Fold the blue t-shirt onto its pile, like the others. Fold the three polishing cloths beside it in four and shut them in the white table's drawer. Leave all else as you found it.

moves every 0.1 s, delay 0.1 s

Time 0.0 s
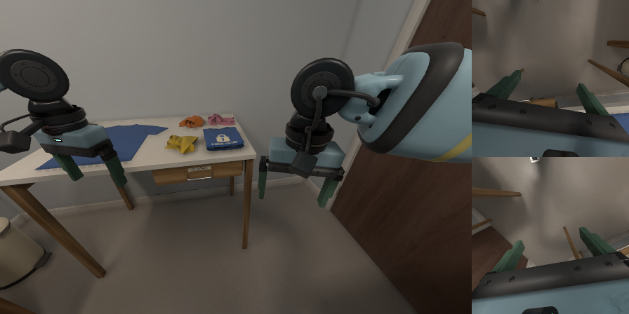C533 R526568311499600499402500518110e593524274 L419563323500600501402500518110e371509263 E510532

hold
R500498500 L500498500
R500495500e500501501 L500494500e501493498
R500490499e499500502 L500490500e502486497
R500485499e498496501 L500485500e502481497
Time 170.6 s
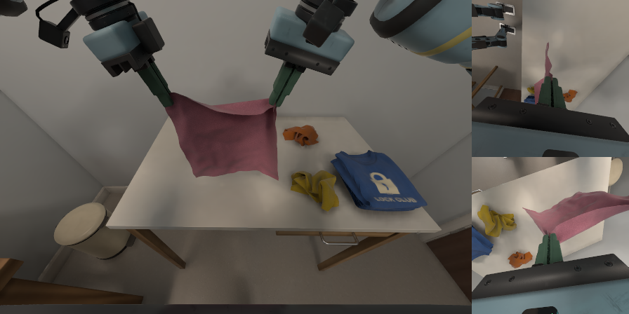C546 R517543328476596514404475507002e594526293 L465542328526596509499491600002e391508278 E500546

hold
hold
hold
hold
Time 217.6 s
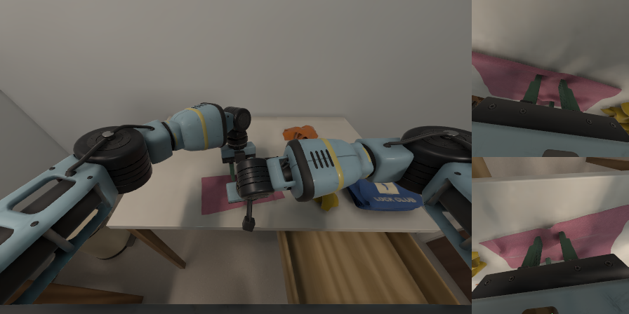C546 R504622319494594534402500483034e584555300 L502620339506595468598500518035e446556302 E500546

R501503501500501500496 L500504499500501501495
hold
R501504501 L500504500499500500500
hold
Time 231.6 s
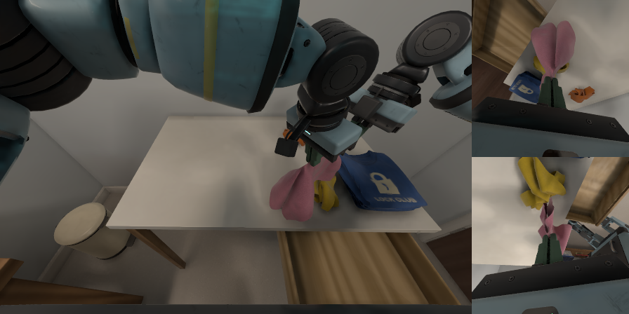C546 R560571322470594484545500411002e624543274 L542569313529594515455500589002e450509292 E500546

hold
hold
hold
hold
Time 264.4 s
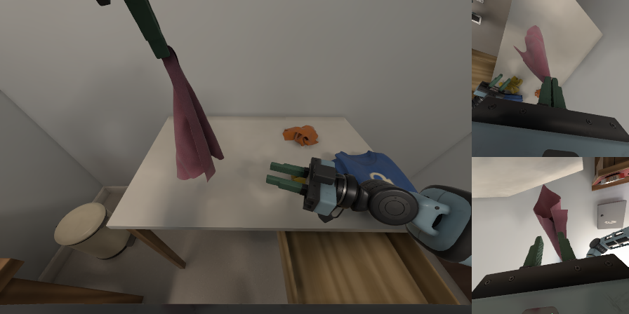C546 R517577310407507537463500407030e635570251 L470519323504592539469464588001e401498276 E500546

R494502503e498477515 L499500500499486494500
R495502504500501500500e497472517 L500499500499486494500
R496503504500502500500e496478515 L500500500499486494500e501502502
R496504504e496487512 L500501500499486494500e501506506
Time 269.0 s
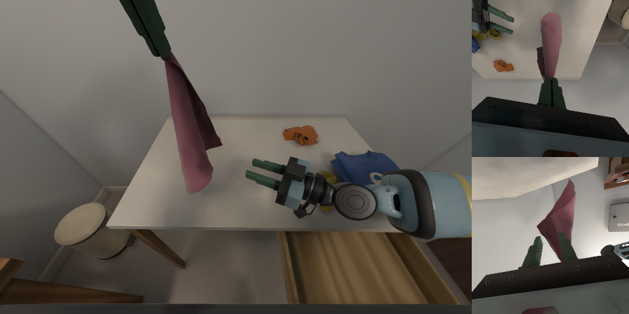C546 R507581317411507544456500410033e626553271 L470519323504592539403493525001e401497276 E500546

hold
hold
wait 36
R499499505502497500500
R497499511504495500500
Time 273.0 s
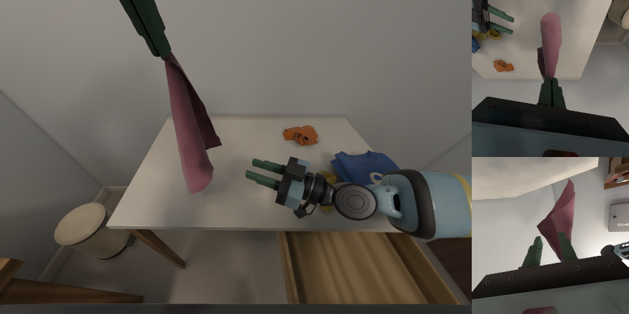C546 R507581317411507544456500410033e626553271 L470519323504592539403493525001e401497276 E500546

R497499512504494499500 L500500500
R498500512504496499500e496512502
R499500512504497499500e492483512
R498499510504495500500e491468516
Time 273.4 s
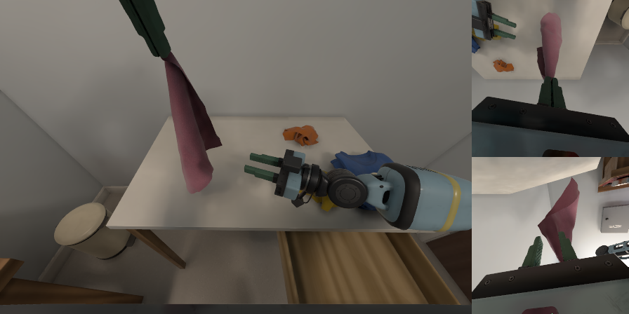C546 R505581322408506538462506407033e626560271 L470519323504592539403493525001e401496276 E500546

R498498511505494500500e489472515
R496499515507491499500
R493498518508489498500
R492498517509488498500
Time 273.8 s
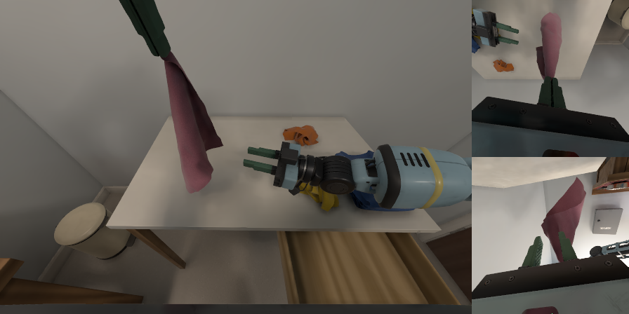C546 R504580327404503529472514405033e620547279 L470518323504592540403493525001e401496276 E500546

R490498516510488498500
R484499517510489497500
R479499517509490496500
R479498513507492497500
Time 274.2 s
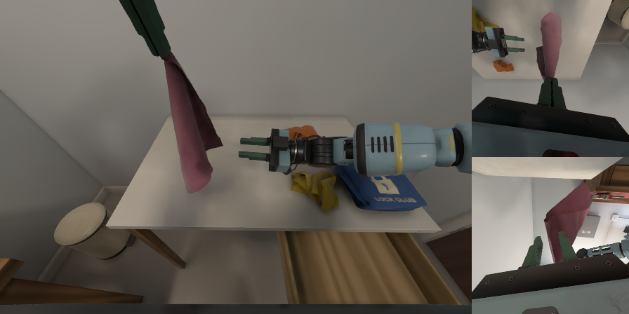C546 R499580335401504512490529405033e607539288 L470518323504592540403493525001e401496276 E500546

R484499507505494498500
R492500502503497499500
hold
hold
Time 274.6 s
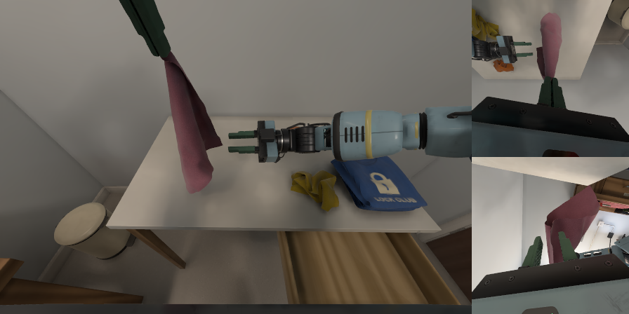C546 R492580338400507502501537407033e598536293 L470518323504592539403493525001e401496276 E500546

hold
R496500500
R492500500
R488501500
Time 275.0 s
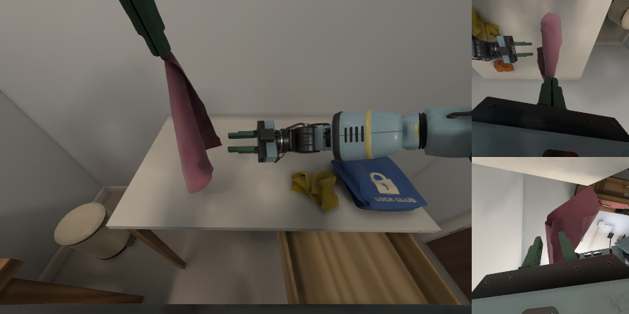C546 R492579338400507502500537407033e598537293 L470518323504592539403493525001e401496276 E500546

R486501501e491501504
R484501501500501500500e489501505
R484501500e489502505
R487501499
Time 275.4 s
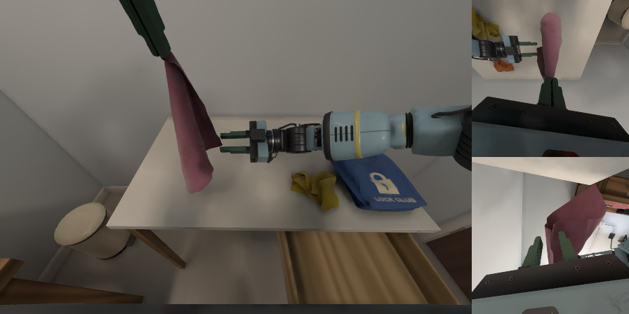C546 R486580339400506503500537407033e594538295 L470518323504592540403493525001e401496276 E500546

R491500500
hold
hold
R500500500500500500467
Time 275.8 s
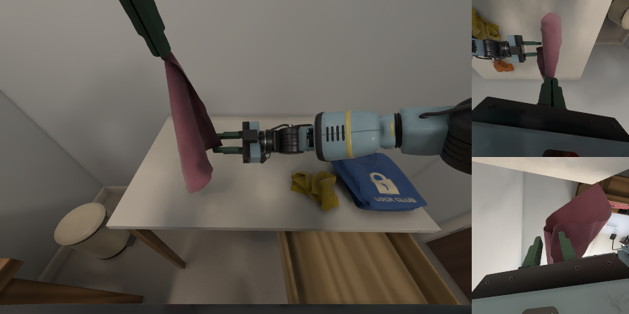C546 R481580339400506503499537407033e591538297 L470519323504592539403493525001e401496276 E500546

hold
R499500500
hold
hold
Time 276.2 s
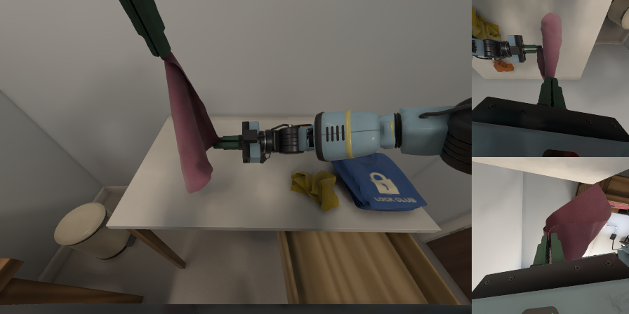C546 R481580339400506503499537407002e591538297 L470519323504592539403493525001e401496276 E500546

hold
hold
hold
hold
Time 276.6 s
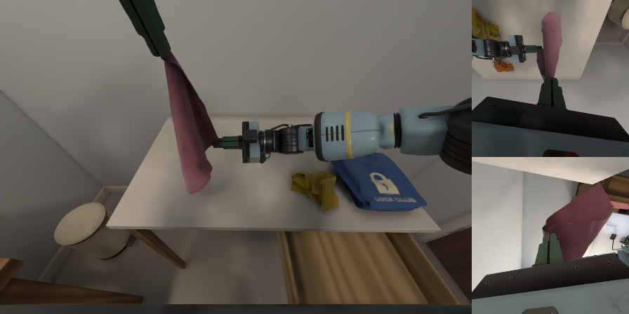C546 R481580339400506503499537407002e591538297 L470518323504592539403493525001e401496276 E500546

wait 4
R503500496498502500500 L499501500499497498500
R506500492496505500500 L498501500499494497500
R509499487493508500500 L498502500498491495500e497508505
R511498484491510500500 L498503499498489493500
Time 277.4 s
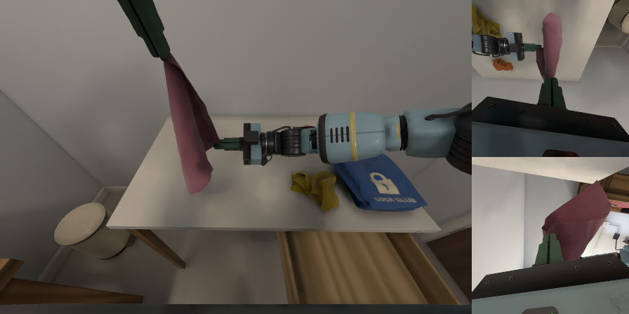C546 R482580337400507507496534406002e594539295 L470519323504592539402496521001e401497276 E500546

R512497483490511500500 L497504499497488493500
R512496484490511500500 L497504499497488493500
R510496488491509500500e526529483 L497504500498490494500
R506497488493506499500 L498503500498492495500
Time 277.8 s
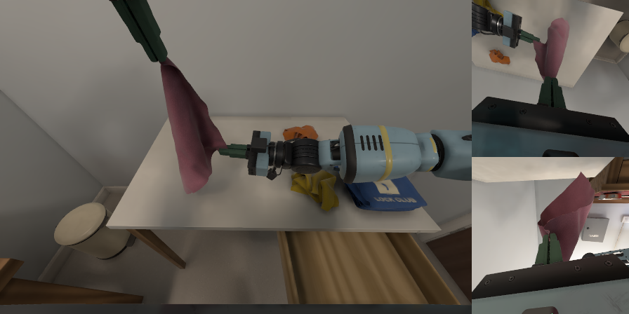C546 R488579330403509522480520404002e608547288 L469520323508593536400507503001e398500277 E500546

R504498487494504499500e515544483 L498503500498493495500
R508497491493507500500e512552480 L497504499498492495500
R512495493491510500500 L497505499498490494500
R515493494491511499500 L497505499497488493500
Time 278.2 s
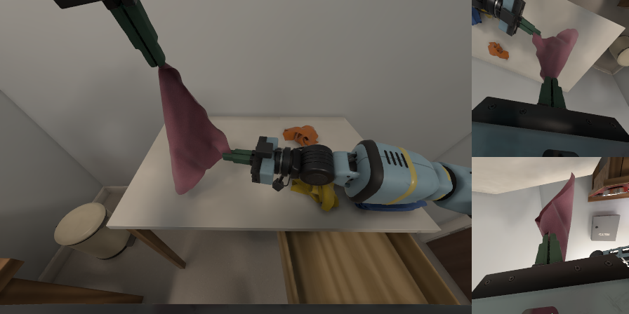C546 R490577325405513529472510405002e615565281 L468522323511593535402515491001e396501276 E500546

R513492494493508497500e506515487 L496505499497488492500
R511493495494503494500e507492496 L496506499496488492500
R510493495495499491500 L496506499495488492500
R510492496496497490500 L496506499494488492500e493512503
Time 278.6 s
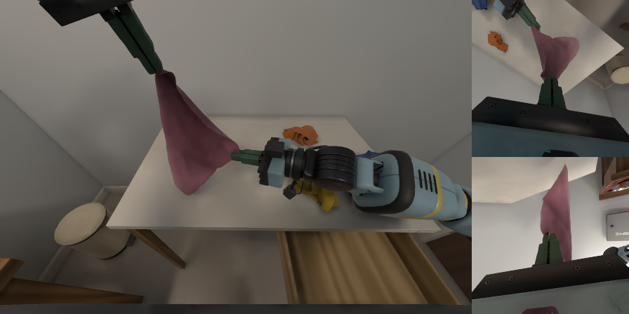C546 R497574322410522538461501408002e618572275 L466524322516593533407525472001e392503275 E500546

R510491496497496490500 L496506499495489492500e492514504
R510490497497496490500 L495507499495489492500
R510489497496496490500 L496507499495488492500
R510489497496496489500 L496507499495488492500
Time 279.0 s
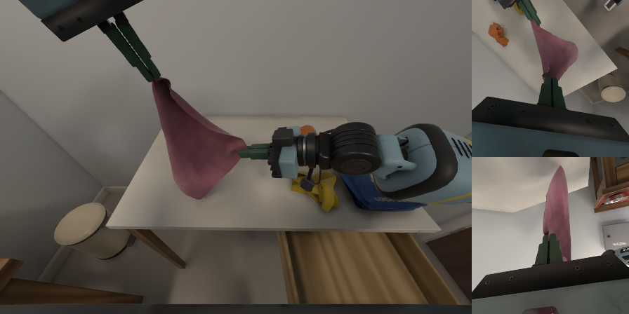C546 R501570320413537532466502406002e621558276 L464527322522593528418533454001e389508276 E500546

R511489497497496489500 L496507498495489492500
R510488497497496490500 L496507498494489491500
R510488497496496490500 L497507498494488491500
R509489497496496490500 L497507498495488492500
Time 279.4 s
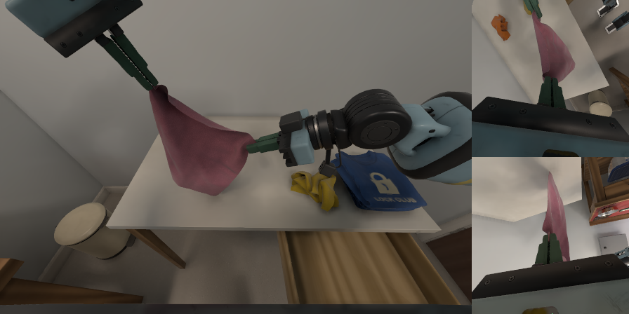C546 R506565319418552524472502404002e621550277 L462530321529592525432539438001e384512274 E500546

R509489497497496490500 L498507498495489492500
R509488497498496489500 L499507498494489492500
R509487498499497487500 L500507498493489492500
R509487497500497486500e491477506 L500507498492490492500
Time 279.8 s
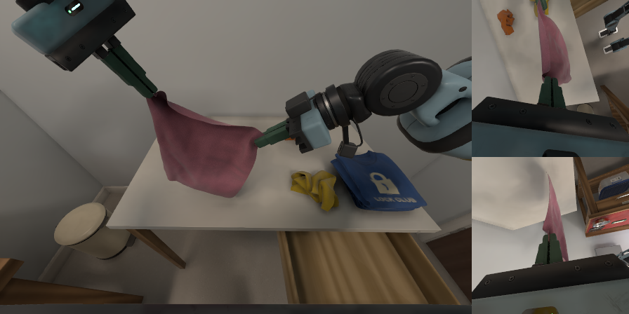C546 R510560318427566517479501402002e619543279 L462534320537590523449540424001e380515273 E500546

R510487497501497486500e491476505 L500507497492490492500
R510487498501497486500e489478505 L499507496492490493500
R509487497501496486500e488478505 L500507495492490493500
R509487497502496486500 L500507495491490492500e492506494
